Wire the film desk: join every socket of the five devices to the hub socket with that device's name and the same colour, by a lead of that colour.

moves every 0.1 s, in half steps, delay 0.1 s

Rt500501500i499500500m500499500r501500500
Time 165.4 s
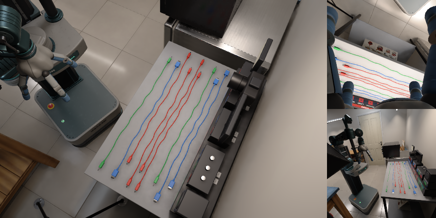C568 R405679350500600500573500568161t500407658i593500658m500593658r407500658e345623379

Rt500512500i488500500m500488500r512500500
R501500502
R502500503500500497500t500511499i489500499m500489499r511500499
R505500504t500511499i490500499m500490499r510500499
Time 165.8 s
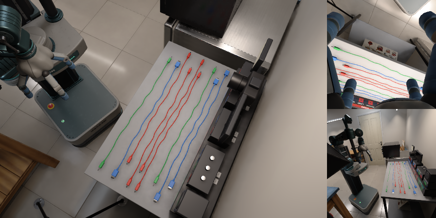C568 R405679350500600500573500568146t500418658i582500658m500582658r418500658e345623379

R506502505502498496500t500512500i489500500m500489500r511500500
R509502505501498494500t500512500i488500500m500488500r512500500
R511500507501500492500t500513500i488500500m500488500r512500500
R512500509501502492500t500512500i488500500m500488500r512500500
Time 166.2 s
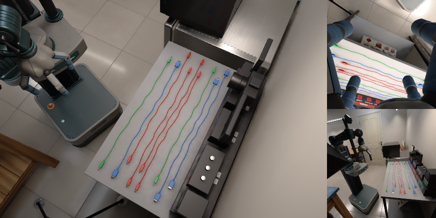C568 R407679351504600501573497568118t500433657i569500658m500569658r431500658e345623380

R515500509503502490500t500512500i488500500m500488500r512500500
R517500509501502489500t500512500i488500500m500488500r512500500
R520500510501506489500t500512500i488500500m500488500r512500500
R521500511501508489500t500512500i488500500m500488500r512500500
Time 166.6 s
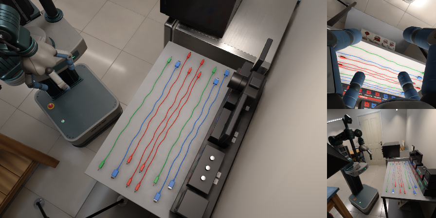C568 R411679353511599502574491567087t500449657i555500658m500555658r445500658e343623381

R523500507502510486500t500512500i488500500m500488500r512500500
R525500503501512484500t500512500i488500500m500488500r512500500
R526498500499514486500t500512500i487500500m500487500r513500500
R528498496499518486500t500505500i487500500m500487500r513500500
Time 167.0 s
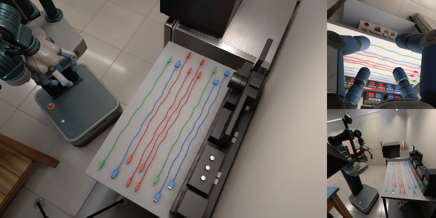C568 R416679354521598501577483561058t500464658i541500658m500541658r459500658e341624383

R525496490499520486500t500504500i494500500m500494500r506500500
R525496486496524485500t500501500
R523496480496526485500t500508498i491500497m500491497r509500497
R519494475495528486500t500501499i497500499m500497499r503500499
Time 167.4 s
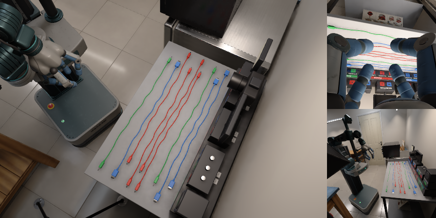C568 R422679352531595496584475548044t500470657i532500658m500532658r468500658e339625385

R511494469492532486500t500505498i490500497m500490497r510500497
R506494465492532486500t500497501i502500501m500502501r498500501
R499494460491534489500
R494492456490534490500
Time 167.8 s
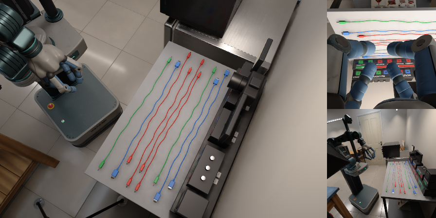C568 R424677345538591484590468530035t500472657i526500656m500526656r474500656e336627388

R487492457490534490500
R480492457489534493500
R474492460489534493500
R472494461489532496500
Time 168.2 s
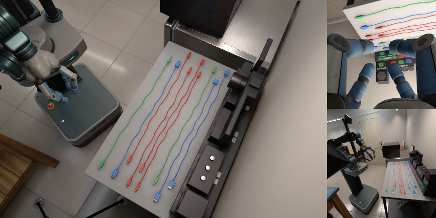C568 R421676335538587468593463509040t500470657i529500657m500529657r471500657e335630389

R470494465490528497500
R470494470490526497500
R472496476493522498500
R477496480494518499500
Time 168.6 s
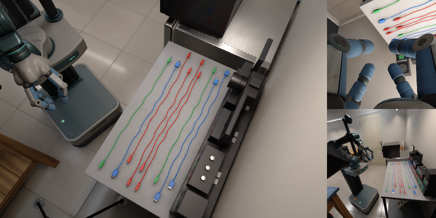C568 R415674328533583456591460493040t500470657i529500657m500529657r471500657e334633390

R482496483494514499500
R487498490e501502494
R494500495498504501500e499500493
R498500497e503500498
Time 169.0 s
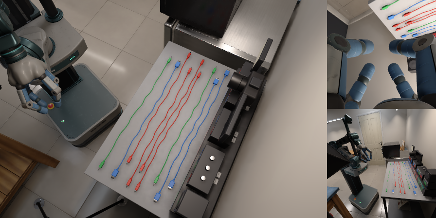C568 R411674325530582451590459487040t500470657i529500657m500529657r471500657e334635391

Re503500500
hold
hold
B501500501
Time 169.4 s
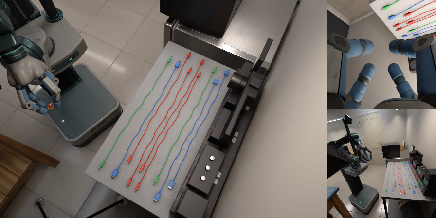C568 R411674325529582451590460486040t500470657i529500657m500529657r471500657e335634390

B505500508
R500500500 B513500521
B523501537
R504502499 B531501550
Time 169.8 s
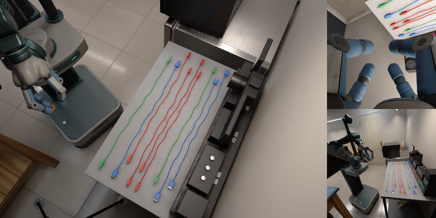C568 R417673325531582452591459490040t500470657i529500657m500529657r471500657e337635388

R504502499500500500500 B536502558
R503500501 B541502565
B544503570
B546503572
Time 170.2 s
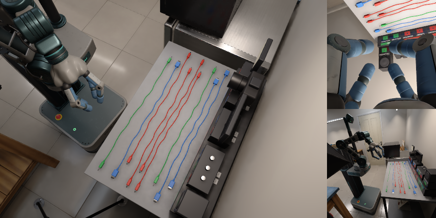C568 R453674330541582460591459510040t500470657i529500657m500529657r471500657e363635373

B545503570
B543503565
B538502559
B532502550
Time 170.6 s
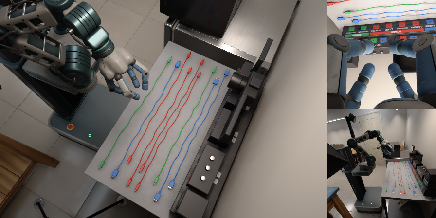C568 R483674340548582468588460526040t500470657i529500657m500529657r471500657e383635367

B525501539
B518501526
R498498498 B509501512
R496498496
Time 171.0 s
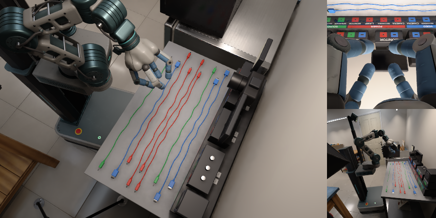C568 R499674348551582473584460536040t500470657i529500657m500529657r471500657e399635364

hold
R498500500
hold
hold
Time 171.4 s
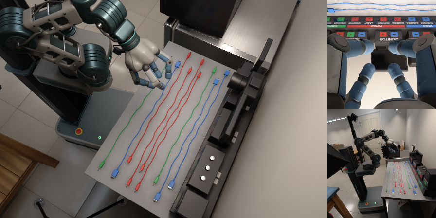C568 R498674348551582473584459536040t500470657i529500657m500529657r471500657e399635364

hold
hold
R506504503500496500500t500496500i504500500m500504500r496500500 B500500500
R511510505500492500500
